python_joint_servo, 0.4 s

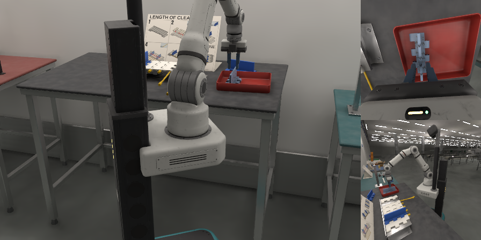R joints -51 29 97 0 54 -7, 408 424 93, 1 1 -100, 85 -53 0, 26. Torso joints 461. Base. Camera -296 -1187 585, 24 88 -40, 96 -27 -2
arm.servo_j([-0.882, 0.502, 1.697, 0.000, 0.935, -0.126])
arm.gripper.move(0.026)
torso.move(0.461)
base.move(0.000, 0.000, 0.000)

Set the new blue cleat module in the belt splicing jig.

arm.servo_j([-0.865, 0.560, 1.558, 0.051, 0.994, -0.394])
base.move(0.000, 0.000, -0.001)
